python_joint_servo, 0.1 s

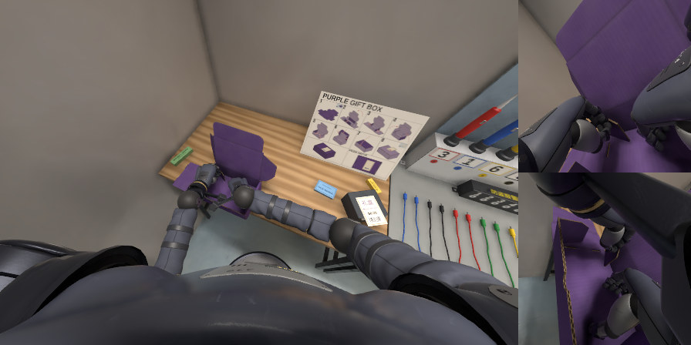R joints 29 3 -76 83 0 -63 52, 415 132 17, 0 0 -100, 88 47 0, 71, tips 15 4 125, 21 88 126, 3 92 125, -13 91 121, -28 91 109. L joints -16 5 1 106 12 -27 -5, 487 222 60, 45 -7 -89, -89 1 -45, 0, tips 15 -45 121, 21 -53 124, 4 -53 123, -13 -56 122, -28 -58 109. Torso joints 826. Base. Head 5 59. Camera 114 5 722, 52 5 -85, 9 -100 0
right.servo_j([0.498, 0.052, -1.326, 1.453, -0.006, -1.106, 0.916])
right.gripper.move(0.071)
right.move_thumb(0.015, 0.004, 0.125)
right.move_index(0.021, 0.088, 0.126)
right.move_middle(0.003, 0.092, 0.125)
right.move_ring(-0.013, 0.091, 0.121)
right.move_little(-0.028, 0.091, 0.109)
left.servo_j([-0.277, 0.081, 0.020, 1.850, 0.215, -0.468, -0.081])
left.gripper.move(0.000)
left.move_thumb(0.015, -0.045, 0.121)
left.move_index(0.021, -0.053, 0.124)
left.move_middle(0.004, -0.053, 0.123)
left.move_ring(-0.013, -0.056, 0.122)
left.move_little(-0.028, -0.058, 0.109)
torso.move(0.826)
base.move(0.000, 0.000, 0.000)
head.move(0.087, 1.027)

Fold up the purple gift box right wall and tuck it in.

right.servo_j([0.494, 0.049, -1.331, 1.424, 0.000, -1.088, 0.913])
right.gripper.move(0.042)
right.move_thumb(0.016, 0.025, 0.124)
right.move_index(0.021, 0.079, 0.126)
right.move_middle(0.004, 0.085, 0.125)
right.move_ring(-0.012, 0.090, 0.121)
right.move_little(-0.028, 0.092, 0.109)
left.servo_j([-0.281, 0.062, -0.001, 1.804, 0.164, -0.335, -0.069])
left.move_thumb(0.018, -0.058, 0.115)
left.move_index(0.020, -0.045, 0.120)
left.move_middle(0.005, -0.051, 0.122)
left.move_ring(-0.013, -0.057, 0.122)
left.move_little(-0.028, -0.059, 0.109)
